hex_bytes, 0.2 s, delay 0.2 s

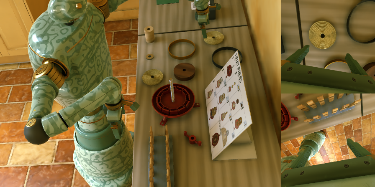R -242 1180 912, 0 100 2, -11 2 -99, 110. L 183 1393 1693, 14 99 -1, -23 2 -97, 110. Base. Camera 1489, -10 74 67, 99 13 0

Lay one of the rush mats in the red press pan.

8008008008008008000007E47CC8E280B7FC7AF000800800800
